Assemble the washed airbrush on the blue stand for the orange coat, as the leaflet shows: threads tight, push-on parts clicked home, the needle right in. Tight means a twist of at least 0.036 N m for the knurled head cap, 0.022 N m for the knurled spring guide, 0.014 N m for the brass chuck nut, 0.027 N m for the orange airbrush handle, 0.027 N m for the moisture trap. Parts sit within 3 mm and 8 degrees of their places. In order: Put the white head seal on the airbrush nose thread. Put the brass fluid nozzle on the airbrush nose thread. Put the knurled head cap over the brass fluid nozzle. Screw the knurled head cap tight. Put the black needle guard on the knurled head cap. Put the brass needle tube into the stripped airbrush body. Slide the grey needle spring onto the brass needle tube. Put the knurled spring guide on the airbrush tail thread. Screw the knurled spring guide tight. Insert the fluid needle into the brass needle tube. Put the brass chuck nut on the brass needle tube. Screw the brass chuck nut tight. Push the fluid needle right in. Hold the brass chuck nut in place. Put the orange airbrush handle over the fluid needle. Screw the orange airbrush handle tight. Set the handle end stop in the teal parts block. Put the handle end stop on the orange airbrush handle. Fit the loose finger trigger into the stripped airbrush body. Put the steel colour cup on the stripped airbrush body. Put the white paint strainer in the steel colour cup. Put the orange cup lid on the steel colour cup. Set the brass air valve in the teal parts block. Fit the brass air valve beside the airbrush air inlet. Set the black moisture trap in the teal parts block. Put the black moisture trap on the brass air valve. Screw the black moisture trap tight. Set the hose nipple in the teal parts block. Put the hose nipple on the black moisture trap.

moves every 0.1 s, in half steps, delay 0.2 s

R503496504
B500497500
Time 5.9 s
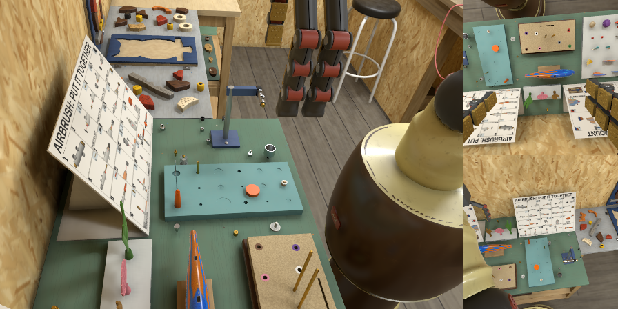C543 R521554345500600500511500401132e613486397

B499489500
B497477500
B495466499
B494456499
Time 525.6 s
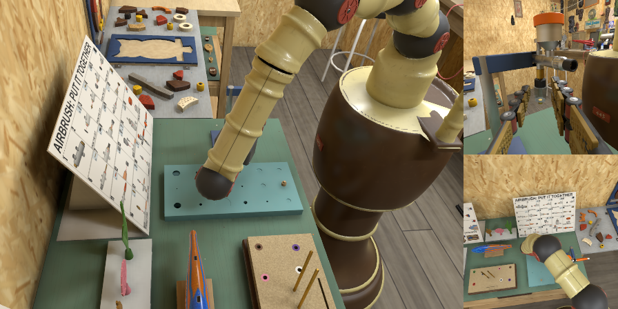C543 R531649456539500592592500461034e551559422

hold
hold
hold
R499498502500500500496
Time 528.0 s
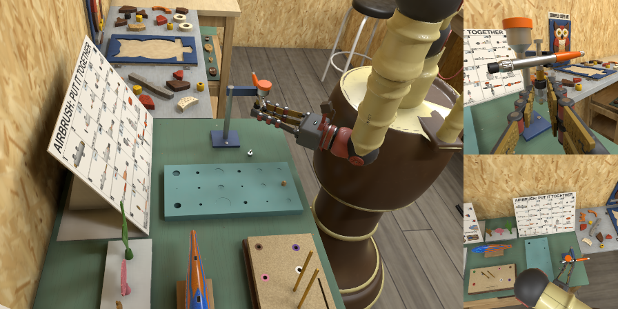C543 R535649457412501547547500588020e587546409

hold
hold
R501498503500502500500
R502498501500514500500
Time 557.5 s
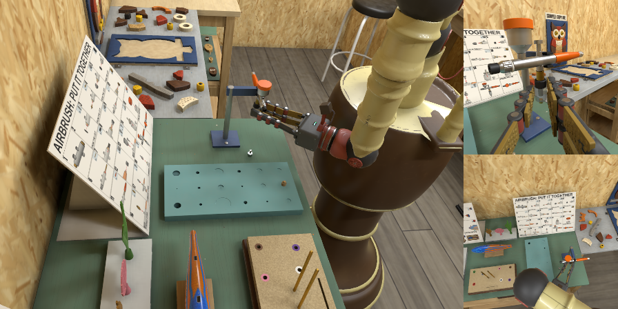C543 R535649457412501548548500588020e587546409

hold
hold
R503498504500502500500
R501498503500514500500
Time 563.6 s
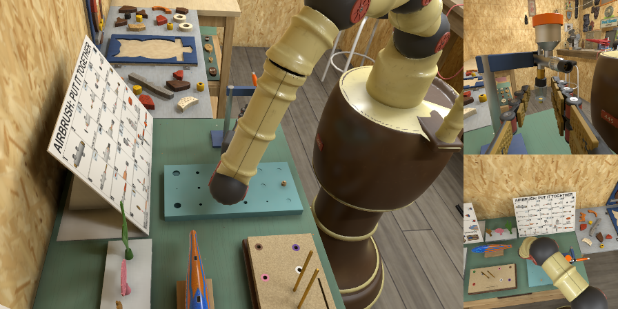C543 R531649455530500595595500470034e553558420

hold
hold
hold
R501496503500500500495
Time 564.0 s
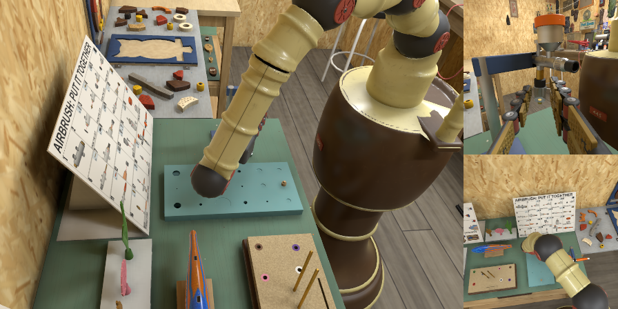C543 R531649456540500592592499460026e550559423

hold
hold
hold
R501496503500488500500
R504496502500474500500
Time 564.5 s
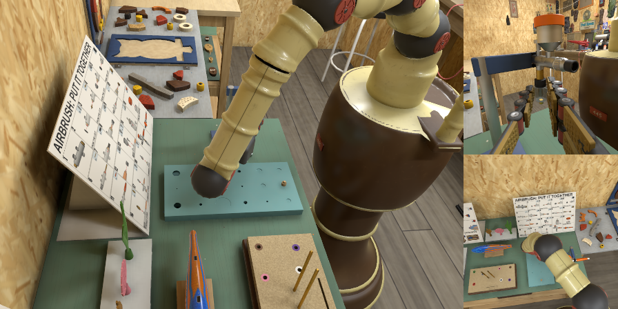C543 R531649456540500592592500460020e550559423

R506494501500460500500
R508494502500450500500
R508492502500436500500
R510492502502426501500
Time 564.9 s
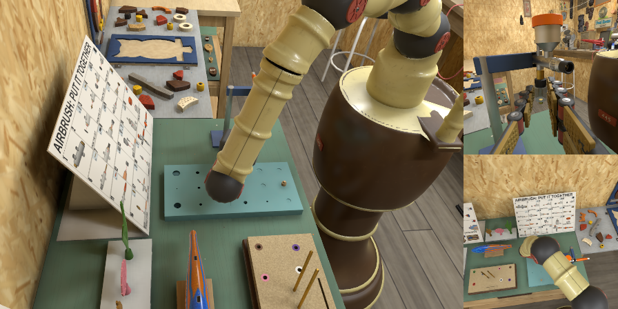C543 R532649456526500597597500474020e555556419

R510492502502416501500
R511492505502414501500
R511492505500414500500
R508492506502420501500
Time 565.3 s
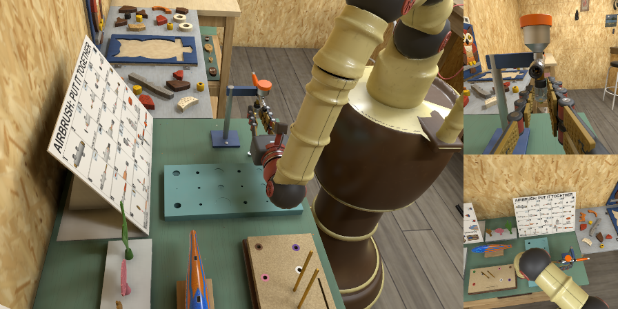C543 R533649456476500597597500524020e571548411

R507492508501432503500
R506492507501444503500
R504492506501458503500
R504492506499468502515
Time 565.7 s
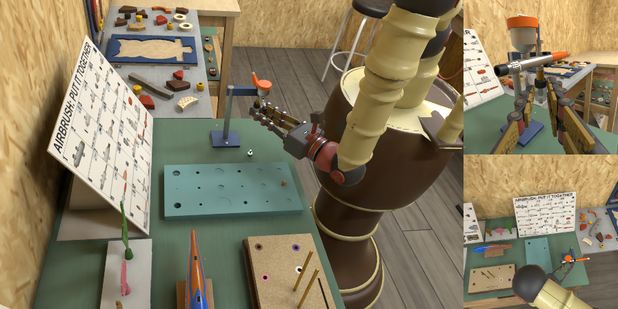C543 R535649457427501568568500573020e585544409

R503492504499482502514
Re493508490
hold
hold
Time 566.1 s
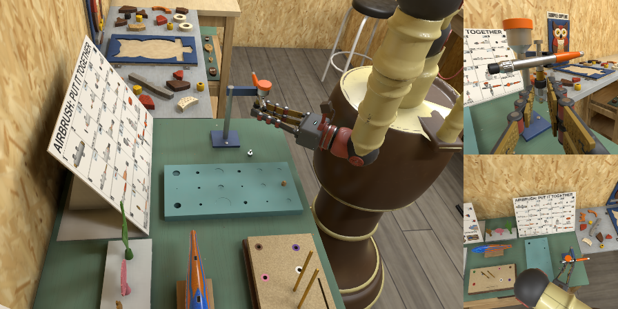C543 R535649457412501548548500588020e587545410

hold
R501498503500502500500
R501500503500514500500
R500502500500532500500
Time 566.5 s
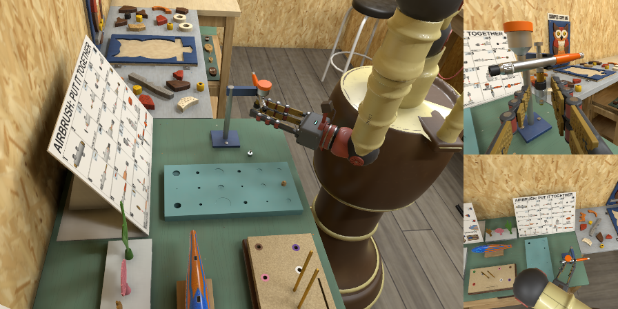C543 R535648457412500548548500588034e587546409

R497500496500550500500
R496498494500566500500
R495498497499582502500
R492498498499596502500
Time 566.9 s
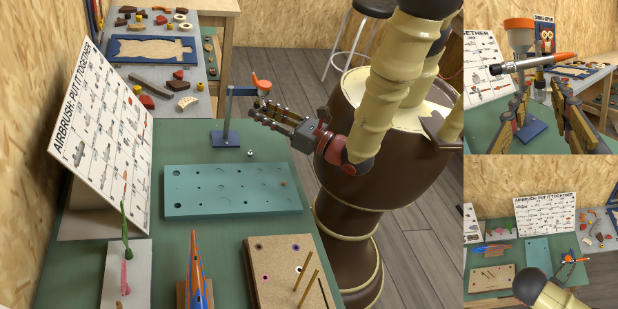C543 R535649457423500564564500577034e586545408

R491498500500602500500
R491498500500602500500
R494498504500592500500
R496496505500578500500
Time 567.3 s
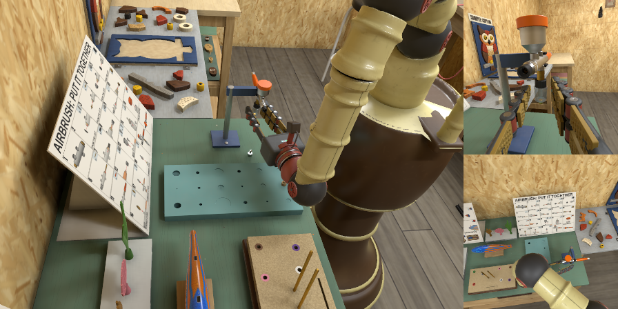C543 R533649455475500597597500525034e571548411

R499496506500560500500
R499496506500544500484
R502496505502524501500
R503496504
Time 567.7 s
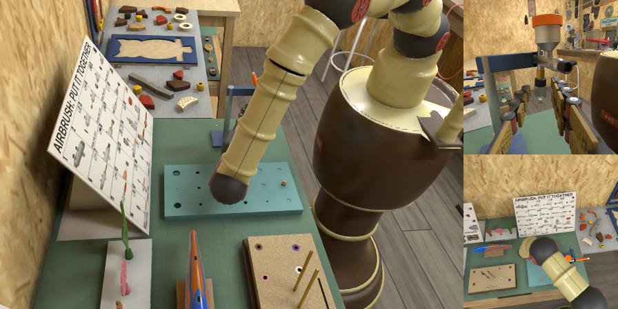C543 R531649456530501595595500470034e553557420

hold
R502496501500500500500
hold
hold
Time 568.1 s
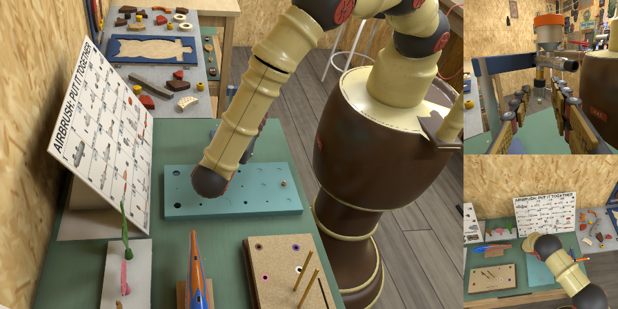C543 R531649456540500592592500460032e550559423

R501496503500500500495
hold
hold
R501496503500498500500
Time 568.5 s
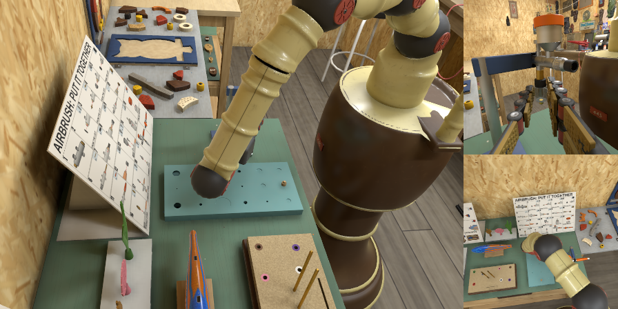C543 R531649456540500592592500460020e550560423

R503496504500488500500
R504496502500474500500
R505496503498460499500
R508494502498450499500
R508494502500438500500
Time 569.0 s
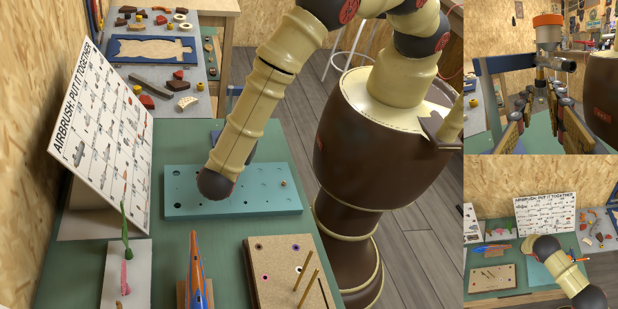C543 R531649456536500593593500464020e552558421

R510492502500426500500
R512492503502416501500
R511492505502412501500
R510492507502416501500
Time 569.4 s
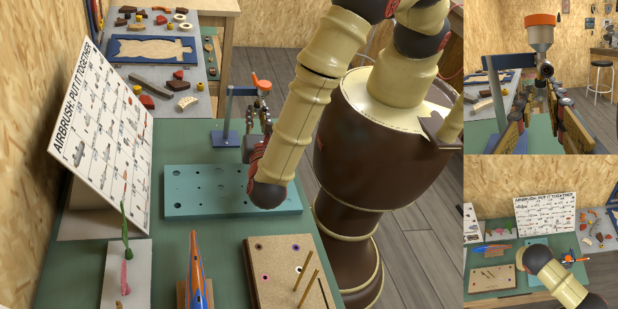C543 R533649456490501600600500510020e566550413

R508492506500422500500
R507492508501434503500
R506492507501444503500
R504492506501456503500
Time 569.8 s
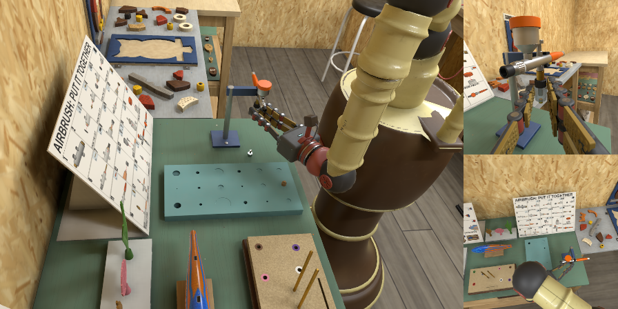C543 R534649456435501576576499565020e583544409

R504494506499468502514
R503494504501482503500
Re493506492
hold
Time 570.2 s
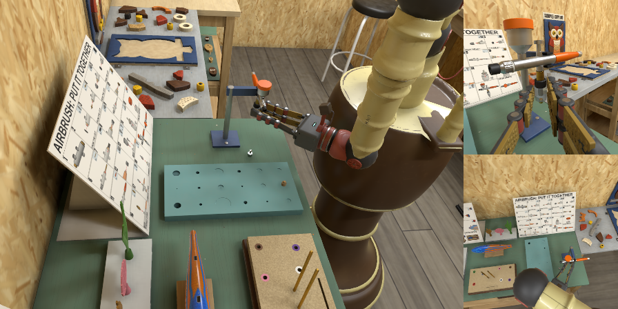C543 R535649457413501550550500587020e587545409

hold
hold
hold
hold
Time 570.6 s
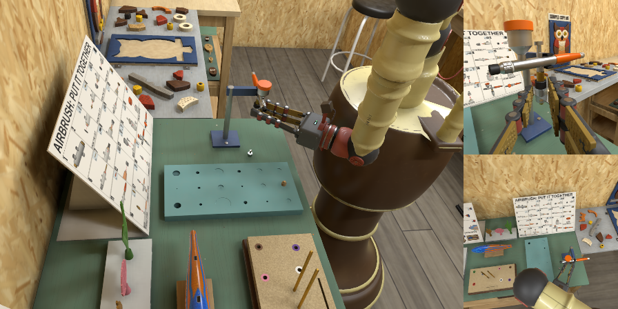C543 R535649457412500547547500588027e587546409

R501498503500504500500
R501498503500516500500
R500500500500530500500
R497500496499548502500
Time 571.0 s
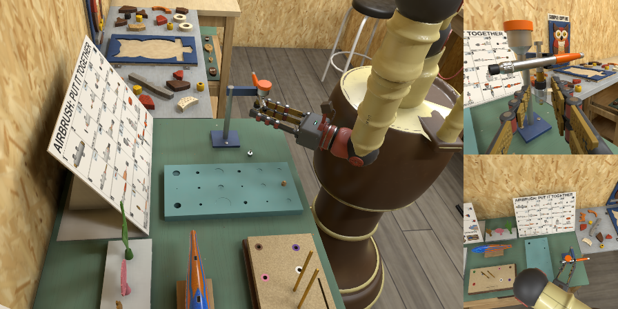C543 R535649457413500548548500587034e587546409

R497500496499566502500
R495498496498584499500
R493498497498596499500
R489498499500602500500
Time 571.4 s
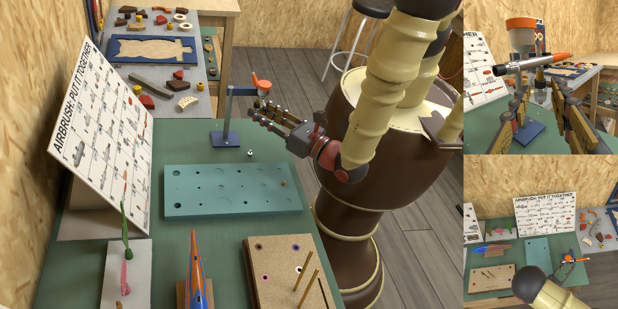C543 R534649456431499573573500569034e584545408

R490498502500602500500
R494498504500592500500
R496496505500578500500
R499496506500560500500
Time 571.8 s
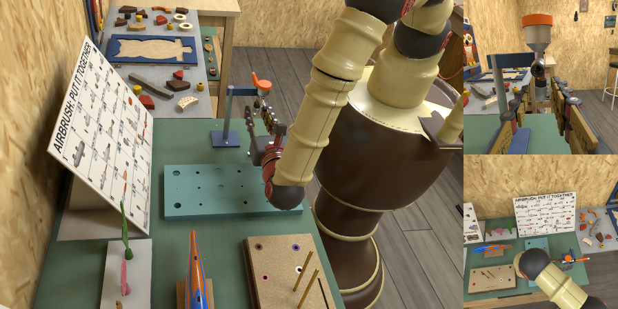C543 R532649455493500600600500507034e565551413

R499494506500544500483
R502496505502524501500
hold
hold
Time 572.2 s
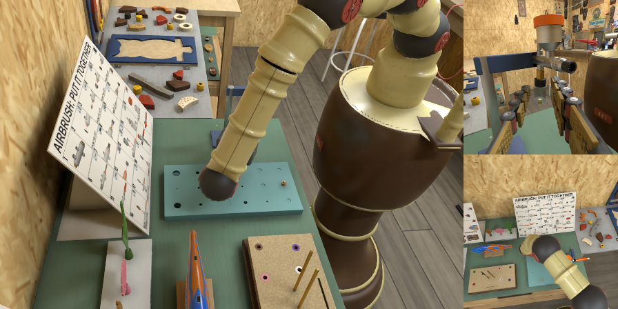C543 R531649456537501593593499463034e551558422

R502496501
hold
hold
hold
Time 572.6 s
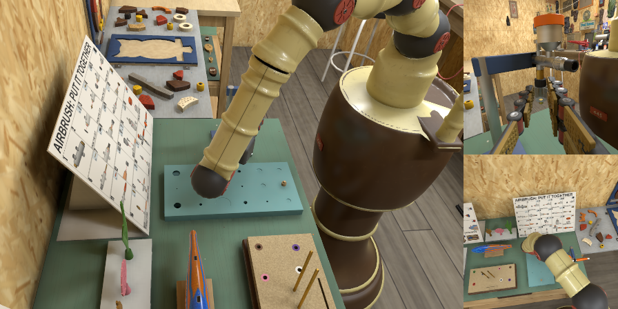C543 R531649456540500592592500460021e550559423

R501496503500500500496
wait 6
R504496502500488500500
R504494502500474500500
R506492501498460499500
R508492502500450500500
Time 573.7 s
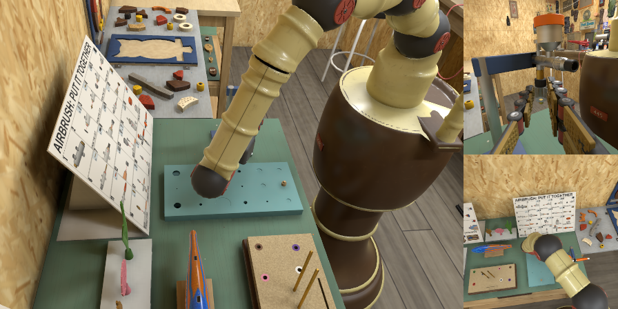C543 R531649456540500592592500460020e550559423

R508490502500438500500
R510490502503426499500
R510488502502416501500
R511490505502412501500
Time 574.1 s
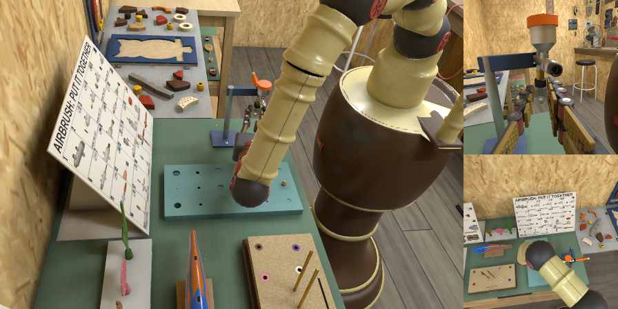C543 R532649456505501600600500495020e562552415

R510490507502414501500
R510492507502420501500
R507494508502432501500
R506494507502444501500
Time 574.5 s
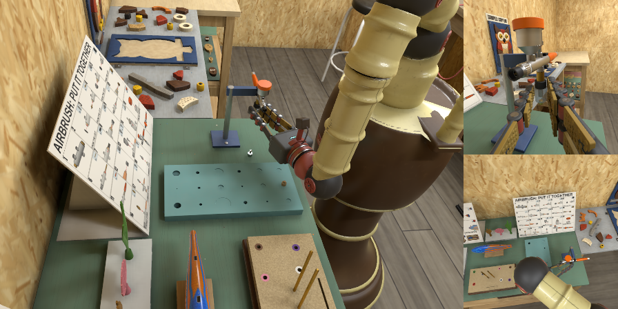C543 R534649456447501585585500553020e580544409

R504494506501456503500
R504494506499468502515
R503494504499482502514
hold
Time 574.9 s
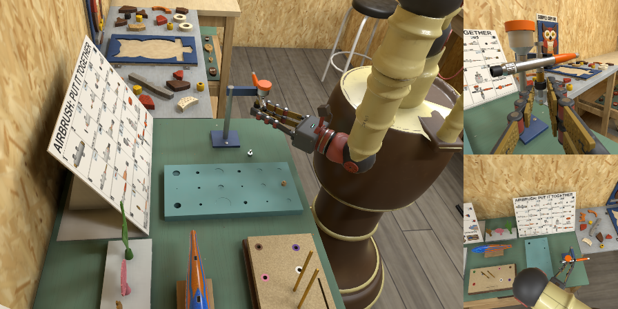C543 R535648457416501555555499584020e587544409

hold
hold
hold
R501498503500504500500
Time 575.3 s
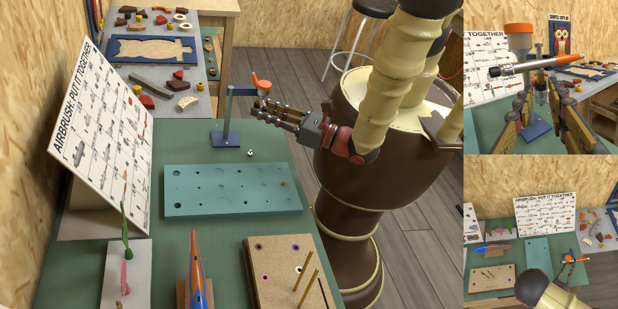C543 R535648457412500548548500588029e588545410

R501502503500516500500
R500504500500530500500
R497502496500548500500
R495498496500564500500
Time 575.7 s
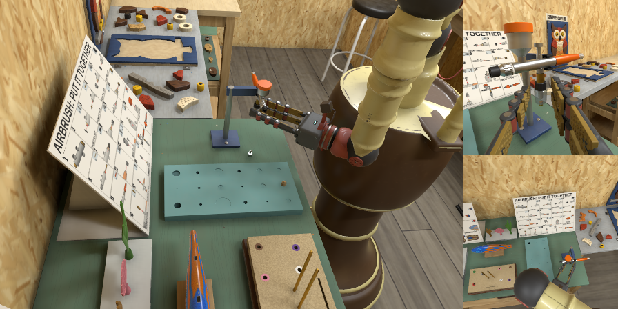C543 R535648457414500551551500586034e587545409

R495498497499584502500
R492498498499596502500
R492498498500602500500
R491498500500602500500
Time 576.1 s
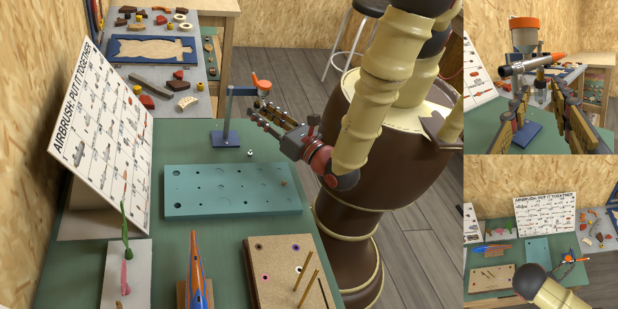C543 R534649456443500582582500557034e581545408

R494498504500592500500
R495496506500578500500
R499494506500560500500
R500494504500544500484
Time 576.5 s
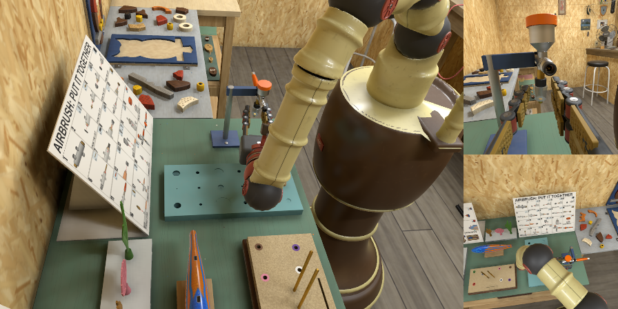C543 R532649455508500600600500492034e560554415

R502496505502524501500
hold
hold
R502496501500500500500
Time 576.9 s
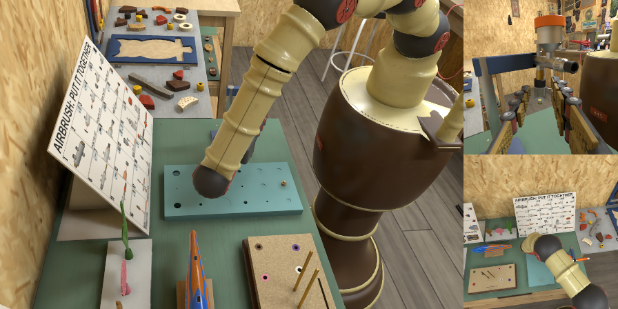C543 R531649456540500592592500460034e550559423

hold
hold
R501496503500500500496
hold
